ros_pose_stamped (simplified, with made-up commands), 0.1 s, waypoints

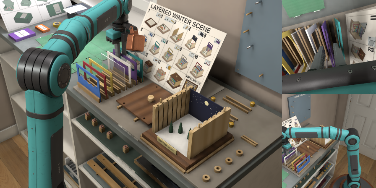R 524 510 117, 0 0 -100, 96 28 0, 22. Base. Camera 61 -754 875, 33 74 -58, 91 -40 -1
pose: {position: {x: 0.5236, y: 0.5103, z: 0.1171}, orientation: {x: -0.598, y: -0.801, z: 0.000, w: 0.001}}
gripper: {position: 0.0218}
base: {forward: 0.0000, left: 0.0000, turn_left: 0.000}

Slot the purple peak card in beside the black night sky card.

pose: {position: {x: 0.5236, y: 0.5103, z: 0.1171}, orientation: {x: -0.592, y: -0.806, z: 0.000, w: 0.002}}
gripper: {position: 0.0000}
base: {forward: 0.0007, left: -0.0006, turn_left: 0.000}
